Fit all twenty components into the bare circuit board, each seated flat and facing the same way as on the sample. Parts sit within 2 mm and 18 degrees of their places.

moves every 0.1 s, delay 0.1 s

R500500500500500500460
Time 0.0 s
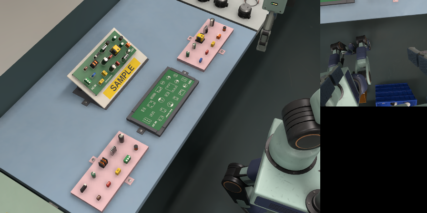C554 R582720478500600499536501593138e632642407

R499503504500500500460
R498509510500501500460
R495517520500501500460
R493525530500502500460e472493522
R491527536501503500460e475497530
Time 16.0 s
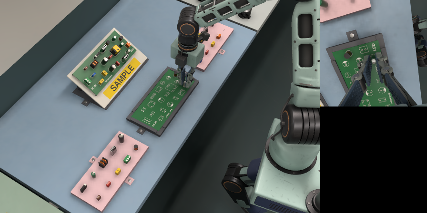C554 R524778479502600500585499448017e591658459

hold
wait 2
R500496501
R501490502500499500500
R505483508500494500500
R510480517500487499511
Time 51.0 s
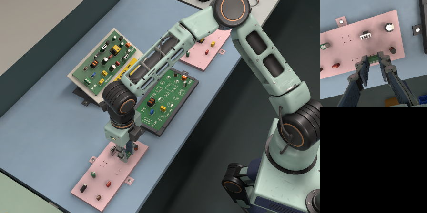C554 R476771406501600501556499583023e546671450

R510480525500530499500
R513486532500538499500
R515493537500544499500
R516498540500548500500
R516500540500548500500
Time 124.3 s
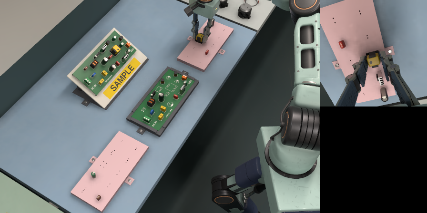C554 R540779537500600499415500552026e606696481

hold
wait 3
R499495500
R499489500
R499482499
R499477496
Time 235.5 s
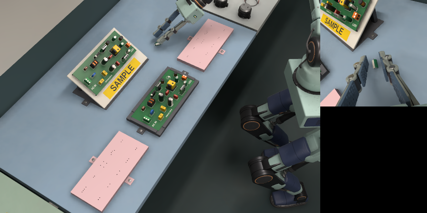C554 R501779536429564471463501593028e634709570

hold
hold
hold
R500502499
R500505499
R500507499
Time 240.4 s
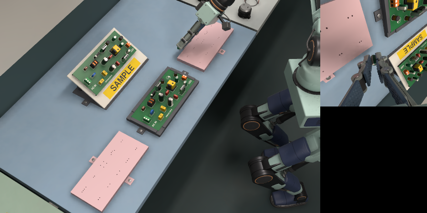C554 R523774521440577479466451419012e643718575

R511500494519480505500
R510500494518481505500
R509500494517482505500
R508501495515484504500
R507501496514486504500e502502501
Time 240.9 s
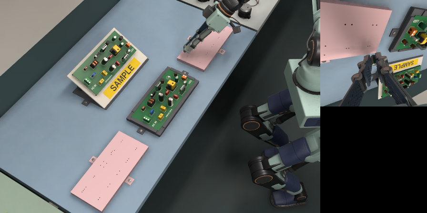C554 R529774518439578484502481402012e646717575

R506501496511488503500e502502501
R505501497509490502500e502500500
R503501498507493502500e502500500
R502501499505495501500
R501501499
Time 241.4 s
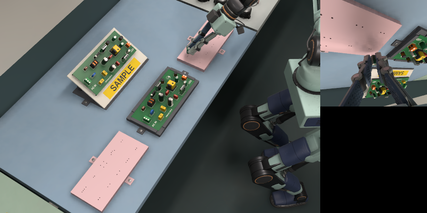C554 R531775516438578486519498402012e647717575

R501502499501499500500
hold
R500501500
hold
R500501500
hold
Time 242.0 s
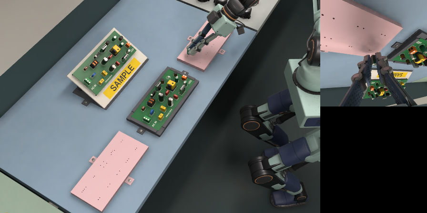C554 R531775516439578486520499402012e647717575

hold
hold
R499502502500501501500
R498505504
R499506504
R499505502499501500500
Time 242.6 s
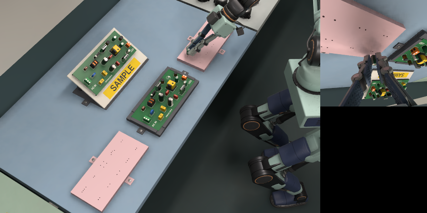C554 R531777517438577487520499402012e647718575

R500505500
R500505500
R500504500
R500503500
hold
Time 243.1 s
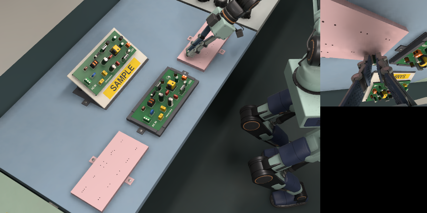C554 R531779517438577486519498402012e647718576

hold
hold
R500500500500500500510
R500500500500500500509
hold
hold
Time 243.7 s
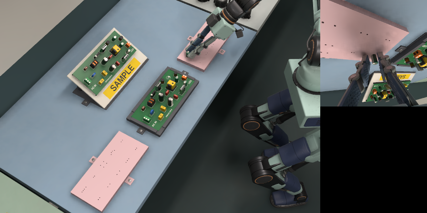C554 R531780517438577486519498402021e647718576

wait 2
R500499500
R500497500
R500494500
R500492500
R500491499499503499500
R500491499498506499504
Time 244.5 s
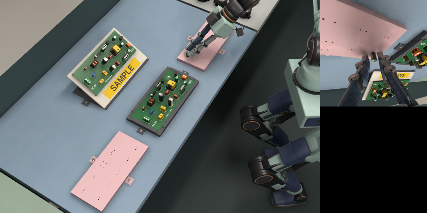C554 R531777517438577487518498402021e647716575

R500491499497510498500e495488494
R500493499496513497500
R500496498495516496500
R500498497494519495500
R500499497493523495500e485475484
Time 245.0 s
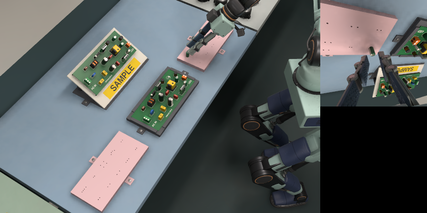C554 R531773517440580496494490401025e643706569

R499500497492525494500
R499499498491527494500
R499499498491528494500
R499499498490529493500e477479478
R498499497490531492500
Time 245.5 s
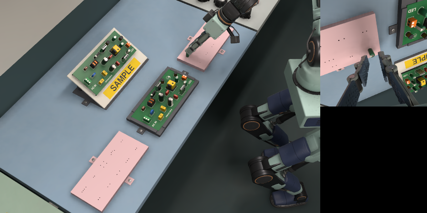C554 R531773515451587510445479419025e632693558

R497500498490531492500e476484479
R497499498490532493500
R497499500490531493500
R497499499490530493500e479496488
R497499500490529493500
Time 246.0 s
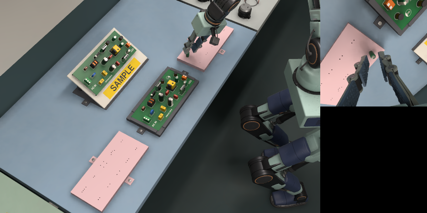C554 R529772515473595516407478469025e620686548

R497500501490529493500
R497500501491527493500
R497500501492525494500
R498500501493523495500
R499500501493521495500
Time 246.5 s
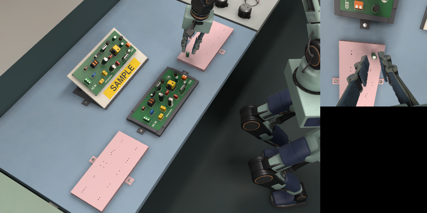C554 R527772515492599508403490523025e611687545

R499500501494518496500
R499501502495514496500
R499501501496511497500
R499502501498508499500
R500501500499504499500
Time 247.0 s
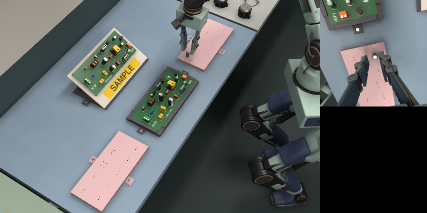C554 R527772515500600500413500550025e608689545

R500501500
hold
R500501500
R500501500
hold
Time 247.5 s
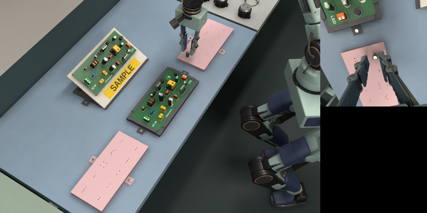C554 R527773515501600499414501552025e608689545

hold
hold
R500502502
R500505504
R499508504500501500500
R499509501
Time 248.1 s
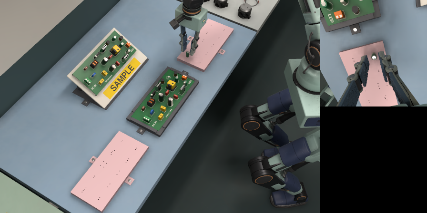C554 R527775517501600499415501552025e608690546

R500509499
R501508500
R500505500
R500503500
hold
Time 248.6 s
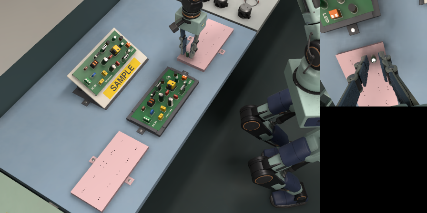C554 R527779516501600499415501552025e607691547

R500501501
R499500500500500500482
R500500500
hold
hold
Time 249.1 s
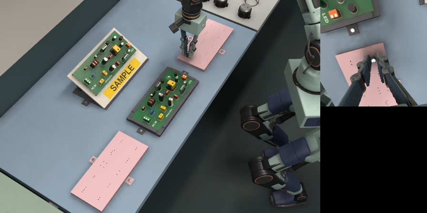C554 R527779517501600499415501552012e607691547

hold
hold
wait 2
R500495500
R500489500
R499483499
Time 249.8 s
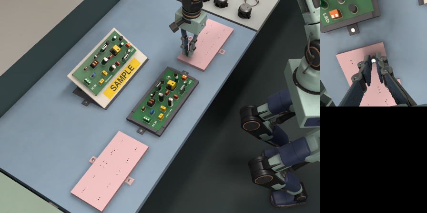C554 R527776517501600499415501552012e608690546

R498478496
R492475487
R485476477
R477481465
R472488456500499500500
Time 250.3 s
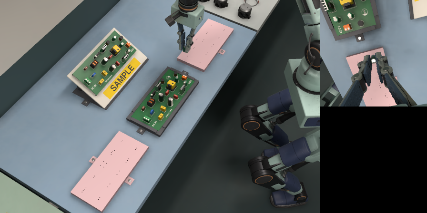C554 R520764507501600499415501552012e601689539

R471497455
R474505460
R482511472
R491513486
R497513496
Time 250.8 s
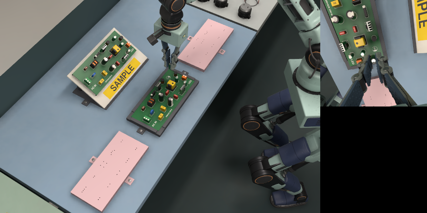C554 R509767489501600500414501552012e586694530

R499514500
R500513501
R500510500
R500506500
R500503500
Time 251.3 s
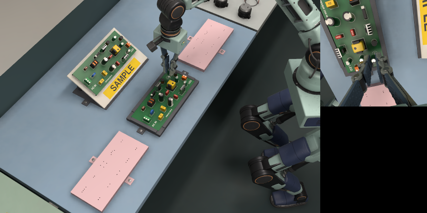C554 R509773489501600500414501552012e585696531

hold
hold
hold
R499504502
R498508503
R498509502
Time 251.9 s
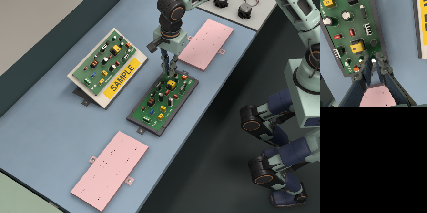C554 R508775490501600500414501552012e585697532

R500507501
R500505500
R500504500
R500505500
R500505500
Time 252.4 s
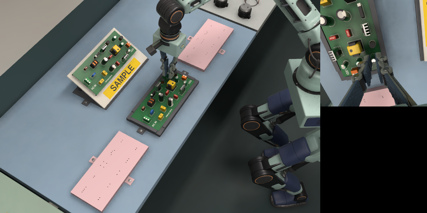C554 R508778490501600500414501552012e584698532

hold
hold
R500501500501500500510
R500501500500500500505
hold
R500500500500500500500
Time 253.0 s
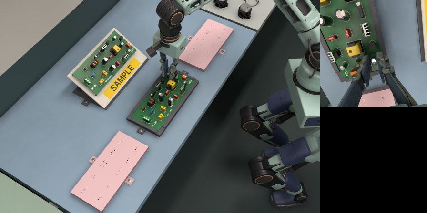C554 R508779490501600500414501552017e584698532

hold
hold
hold
R500492500
R500483500
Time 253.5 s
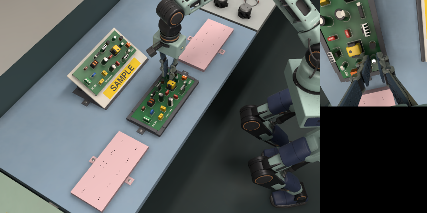C554 R508779490501600500414501552017e584698532

R500473500
R501465500500500500540
R502460496500500500540
R503457491500500500540
R505458486500500500540
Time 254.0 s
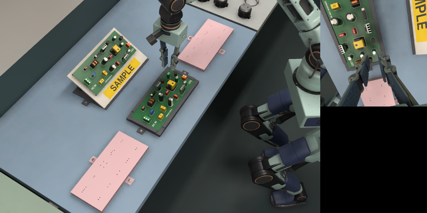C554 R509761489500600500414500552033e587693528

R506462484500500499540
R506467483501500499540
R505473484500500500540
R504481488500500500540
R503488493500500500540
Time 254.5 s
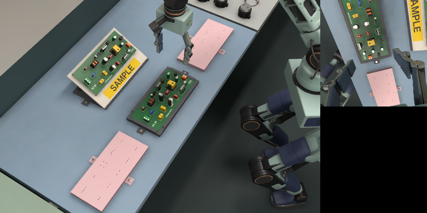C554 R511742480500600500414500552103e587689521

R501495496500500500528
hold
R500500500
hold
hold
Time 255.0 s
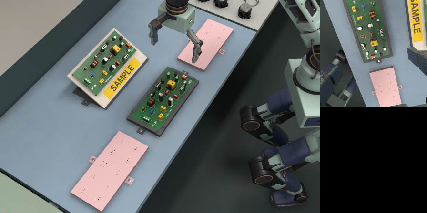C554 R512740479500600500414500552138e587688520

hold
hold
hold
hold
hold
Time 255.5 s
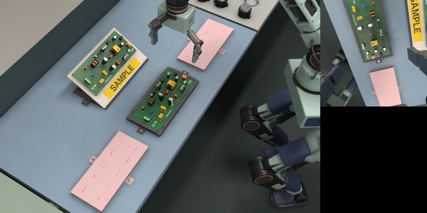C554 R512740479500600500414500552138e587688520

hold
hold
hold
hold
hold
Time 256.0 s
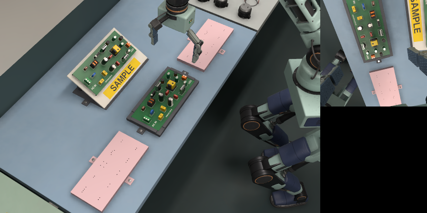C554 R512740479500600500414500552138e587688520

done
